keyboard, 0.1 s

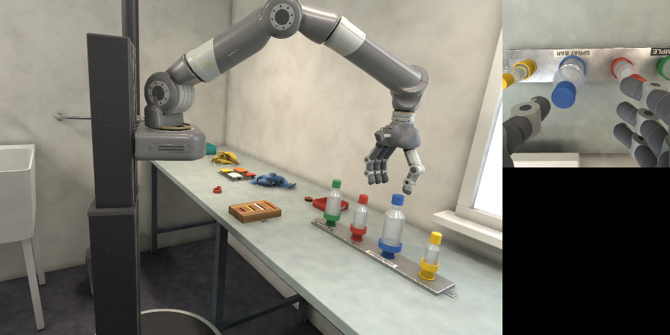R 436 241 890, 1 100 -1, -47 1 88, 76, tips 0 -54 177, 30 46 178, 0 46 178, -30 46 178. Base. Camera 482, 2 25 97, 100 -7 0

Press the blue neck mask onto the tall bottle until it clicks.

> a17 r10 w1 z2 thumb 0 5 -1
